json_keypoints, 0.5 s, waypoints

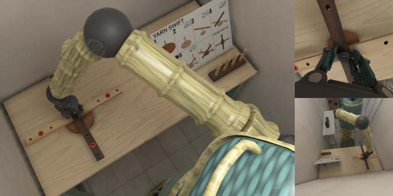R 708 121 921, 0 0 -100, -64 -76 0, 46. Base. Camera 164 101 2116, 31 -22 -93, -62 -78 -2
{"arm": {"points": [707.4, 121.2, 1041.2, 728.9, 146.7, 921.3, 686.4, 96.3, 921.1]}, "base": [0.0, 0.0, 0.000]}

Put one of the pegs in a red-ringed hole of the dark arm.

{"arm": {"points": [690.4, 74.9, 1082.7, 712.8, 99.7, 962.9, 668.8, 50.5, 962.6]}}
